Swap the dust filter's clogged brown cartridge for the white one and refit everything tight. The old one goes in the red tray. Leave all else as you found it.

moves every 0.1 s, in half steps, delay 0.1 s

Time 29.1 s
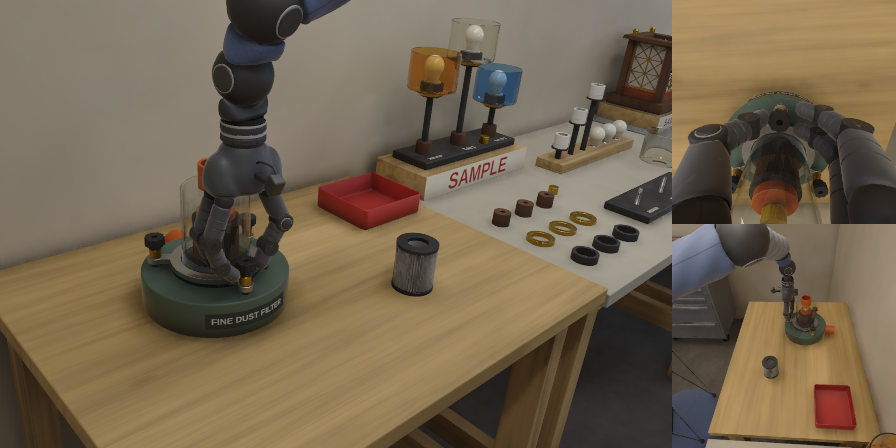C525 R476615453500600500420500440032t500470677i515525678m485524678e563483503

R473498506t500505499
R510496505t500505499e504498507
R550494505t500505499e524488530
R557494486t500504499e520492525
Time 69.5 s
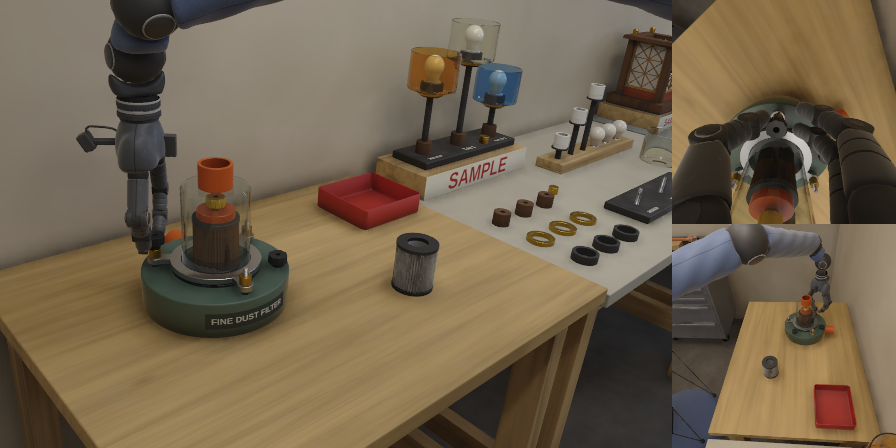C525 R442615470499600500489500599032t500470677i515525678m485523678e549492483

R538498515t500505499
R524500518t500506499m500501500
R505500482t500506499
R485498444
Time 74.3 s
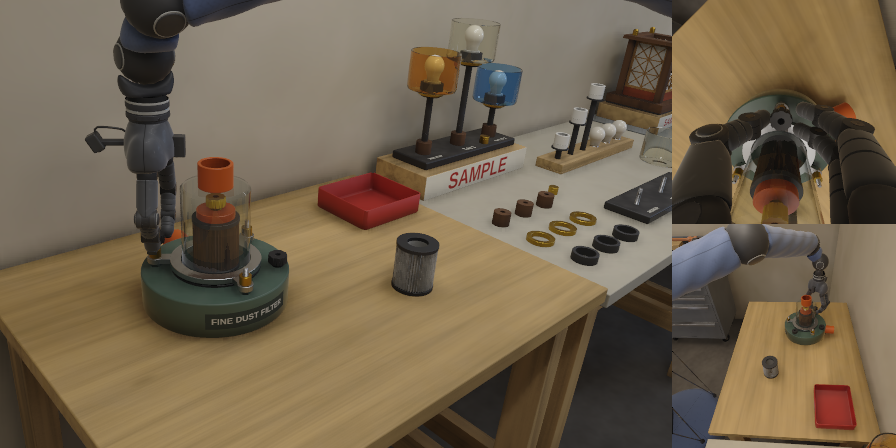C525 R444614470499600500489500599031t500471677i515525678m485524678e550491486

R524498518
R504498486t500503499
R484498450
R464498453
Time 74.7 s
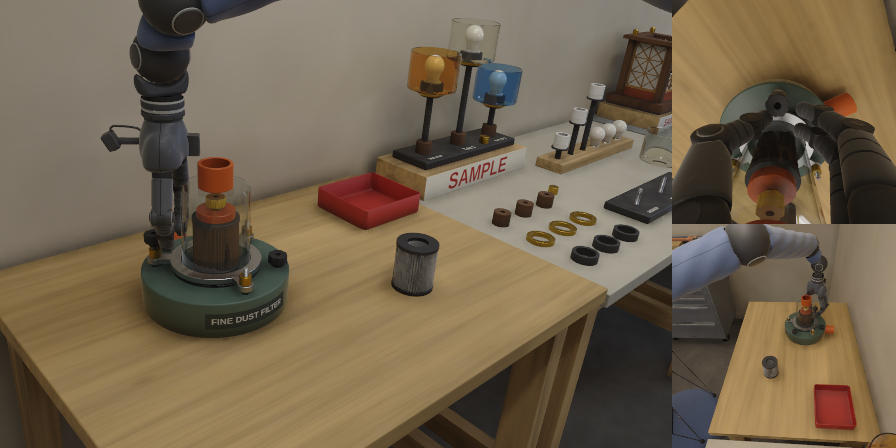C525 R446615468500600500488500599028t500474676i515526678m485525678e550491486

R451498478t500500501
R450498482i500495499
R455498483t500499500
R481498512i500499500m500492499
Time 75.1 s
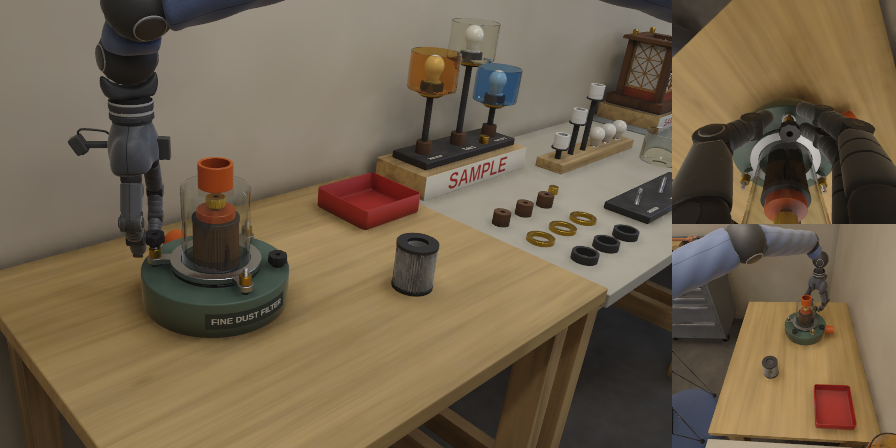C525 R435615465500600500489500599032t500474677i515525678m485531679e544496473

R510498545m500491499
R532494536m500495499
R544496505i500501500m500499500
R544496494m500501500
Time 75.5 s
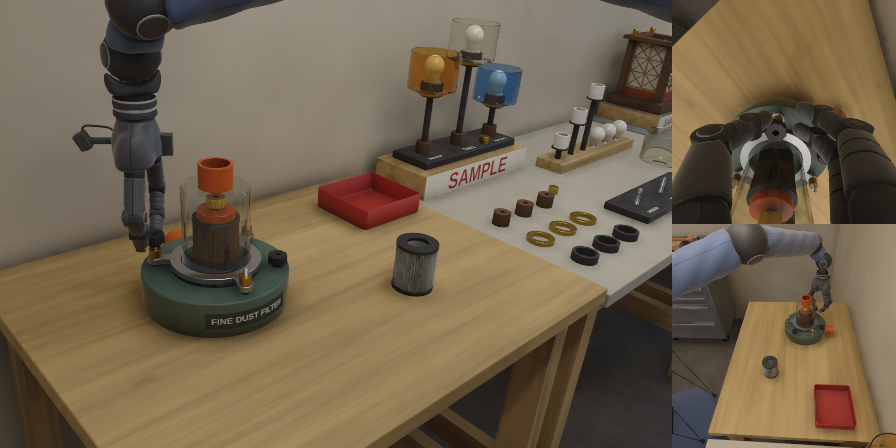C525 R440615470500600500488500599030t500471677i515525678m485523678e548493481

R541496504m500502500
R534498516t500504500e513504536
R524500518
R504500486t500504499
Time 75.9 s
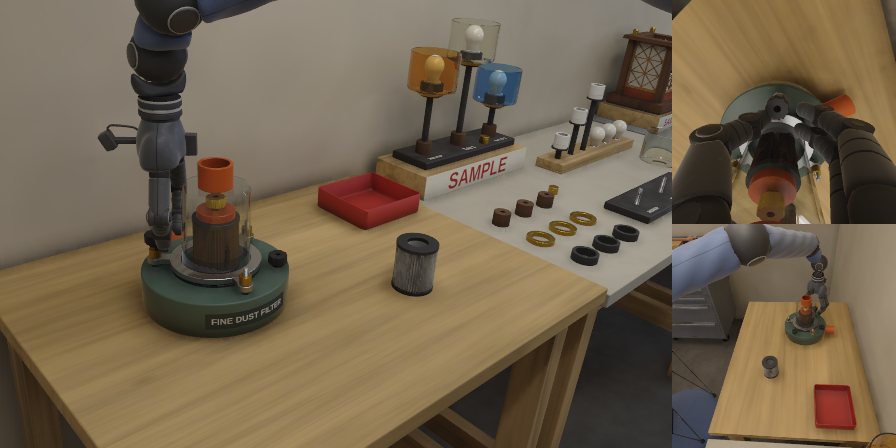C525 R447614473499600500488500599031t500472677i515525678m485525678e552491490

R488498454t500504499
R480496462
R479496492t500499500i500499500
R487496504i500495499
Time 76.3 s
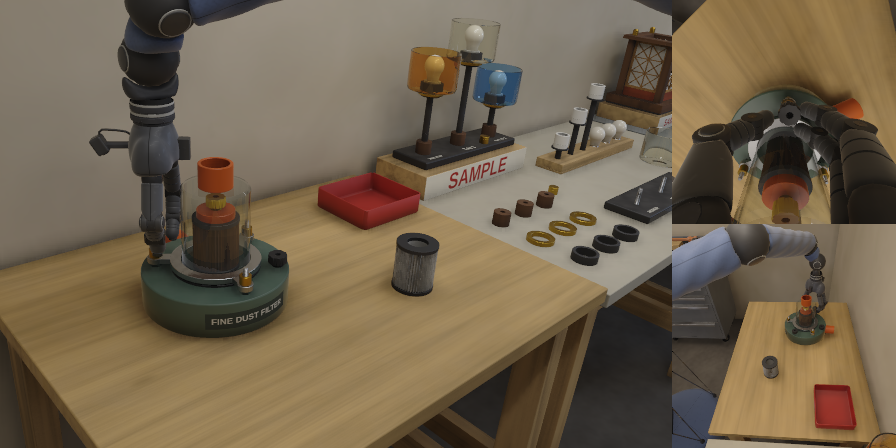C525 R443614468500600500489500599029t500475676i515528679m485525678e549492484

hold
hold
Rt500504500i500495500m500496500
Ri500495500
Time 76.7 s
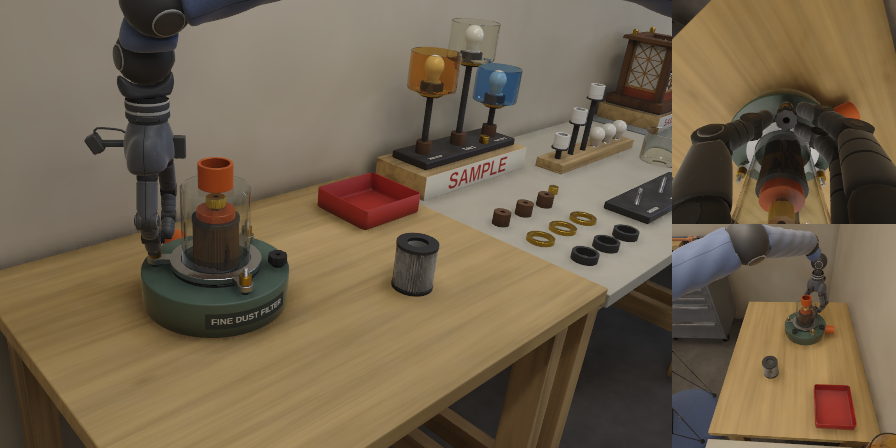C525 R443614468500600500489500599027t500475676i515524678m485524678e549493484

Rt500505500i500495500m500496500
Rt500501500i500498499m500501500
Rt500504498i500496498m500498499
Rt500506497i500493497m500495498
R501498497500498500500
R502494499500484500500t500506498i500493498
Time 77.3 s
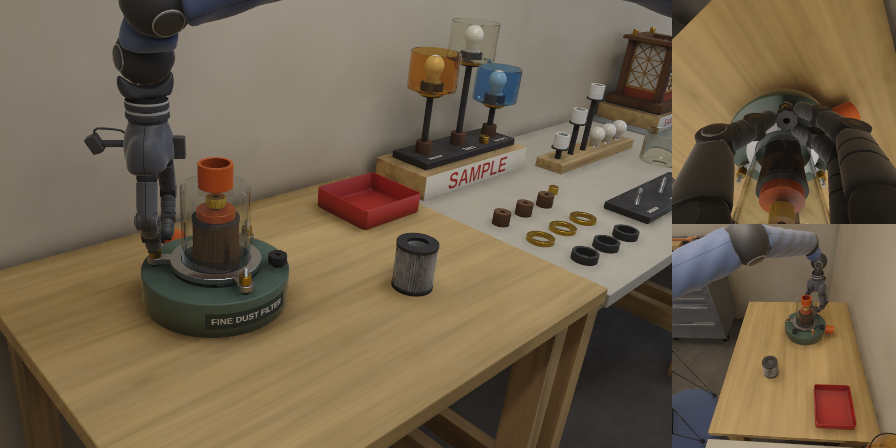C525 R443615468500600500488500599020t500479676i515522678m485520677e549493484

R502492499500470500500t500508498i500492498m500495499
R501492497500464500500m500496499
R503492497500462500500t500509496i500491497m500495498
R503494497500462500500t500511496i500489497m500494498
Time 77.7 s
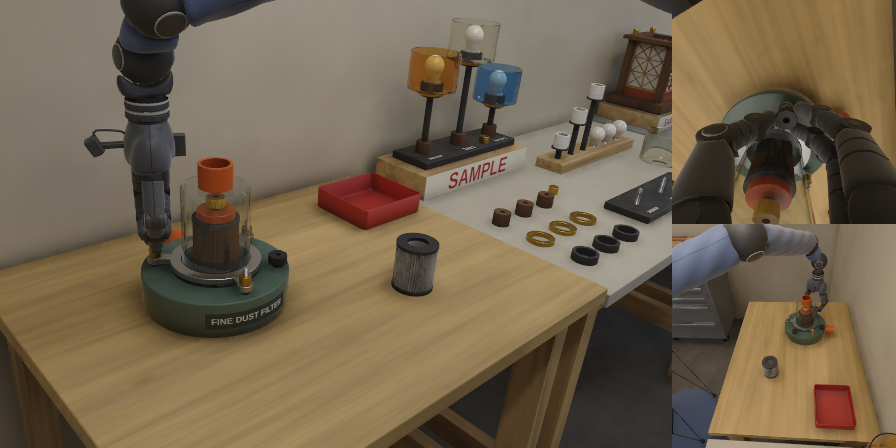C525 R443614468500600500464500593019t500479676i515522678m485520677e549490482

R502496499500464500500t500512495i500489496m500492497
R501498497500478500500t500511496
hold
Rt500509497i500491497m500494498
